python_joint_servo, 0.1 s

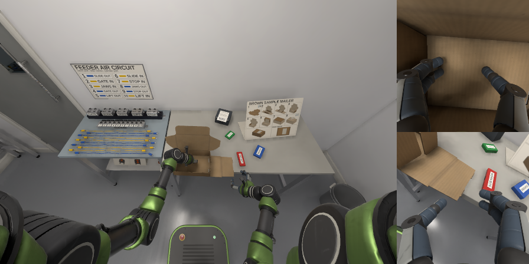R joints 30 -19 98 48 -85 -2, 436 -246 854, 79 17 -59, 43 -83 35, 60, tips 0 -39 145, 12 38 146, -12 38 147. L joints -11 6 77 39 -65 80, 556 73 822, 33 2 -94, -6 -100 -4, 71, tips 0 45 146, 12 -44 147, -12 -44 147. Torso joints 737. Base. Head 0 52. Camera 103 -1 1736, 62 0 -79, 0 -100 0
right.servo_j([0.522, -0.328, 1.704, 0.832, -1.485, -0.039])
right.gripper.move(0.060)
right.move_thumb(0.000, -0.039, 0.145)
right.move_index(0.012, 0.038, 0.146)
right.move_middle(-0.012, 0.038, 0.147)
left.servo_j([-0.198, 0.113, 1.345, 0.678, -1.141, 1.393])
left.gripper.move(0.071)
left.move_thumb(0.000, 0.045, 0.146)
left.move_index(0.012, -0.044, 0.147)
left.move_middle(-0.012, -0.044, 0.147)
torso.move(0.737)
base.move(0.000, 0.000, 0.000)
head.move(-0.001, 0.909)

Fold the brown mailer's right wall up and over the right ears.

right.servo_j([0.518, -0.327, 1.706, 0.828, -1.483, -0.036])
left.servo_j([-0.200, 0.118, 1.309, 0.675, -1.121, 1.380])
left.gripper.move(0.076)
left.move_thumb(0.000, 0.049, 0.146)
left.move_middle(-0.012, -0.047, 0.148)
torso.move(0.736)
head.move(-0.003, 0.910)
